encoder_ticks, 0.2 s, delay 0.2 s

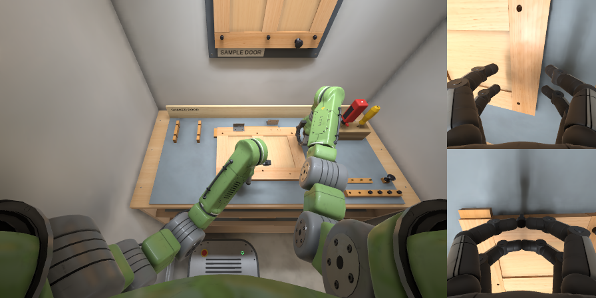R joints 20 20 50 33 132 131 -68, 583 -381 62, -1 0 -100, -100 0 1, 8, tips 18 -12 130, 18 13 130, -18 6 130, -18 -6 130. L joints -45 -3 37 90 109 147 160, 424 -81 66, 26 -1 -97, -97 0 -26, 69, tips 19 42 147, 18 -43 146, -18 -43 147, -18 42 146. Torso joints 720. Base. Head 0 56. Camera 105 -2 705, 56 0 -83, 0 -100 0
2273,2281,2622,2421,3548,3539,1278,8,18,-12,130,18,13,130,-18,6,130,-18,-6,130,1536,2018,2464,3072,3293,3720,3869,69,19,42,147,18,-43,146,-18,-43,147,-18,42,146,720,0,0,2048,2047,2685

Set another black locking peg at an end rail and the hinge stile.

2201,2490,2416,2358,3617,3433,1417,0,18,-4,125,18,-1,123,-18,-7,122,-18,7,121,1535,2017,2465,3072,3292,3721,3869,69,19,42,146,18,-42,146,-18,-43,146,-18,42,146,720,0,0,2048,2047,2685
